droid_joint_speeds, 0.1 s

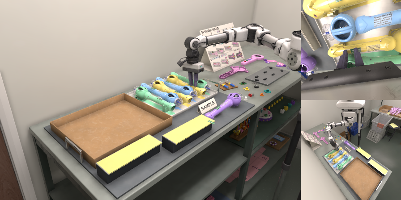R joints 63 95 -94 100 -80 88 -24, 717 -108 77, -11 6 -99, 86 -50 -12, 20. Torso joints 670. Base. Camera 579 1234 663, 25 -85 -46, -96 -28 0

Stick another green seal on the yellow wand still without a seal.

[0.00, 0.03, 0.03, 0.01, 0.03, 0.02, 0.01, 0.82, 0.000, 0.000, 0.000, 0.00]
